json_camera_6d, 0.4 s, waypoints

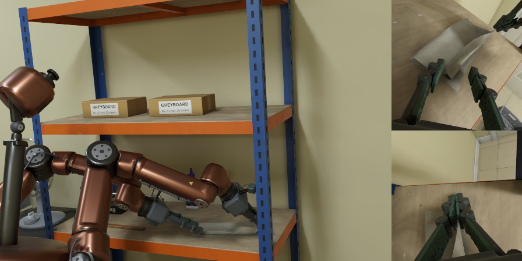R 232 324 1543, 66 65 37, -2 51 -86, 1. L -5 342 1604, 86 43 26, 24 9 -97, 52. Camera 603, -7 -99 -14
{"right": {"position": [0.232, 0.324, 1.543], "rotation": [0.750, -0.558, -0.355, -0.024, 0.513, -0.858], "gripper": 0.001}, "left": {"position": [-0.005, 0.342, 1.604], "rotation": [0.440, -0.898, 0.024, 0.243, 0.093, -0.965], "gripper": 0.052}}

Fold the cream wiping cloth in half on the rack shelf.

{"right": {"position": [0.232, 0.324, 1.542], "rotation": [0.750, -0.557, -0.356, -0.024, 0.514, -0.857], "gripper": 0.000}, "left": {"position": [-0.009, 0.348, 1.610], "rotation": [0.422, -0.907, -0.018, 0.229, 0.126, -0.965], "gripper": 0.019}}
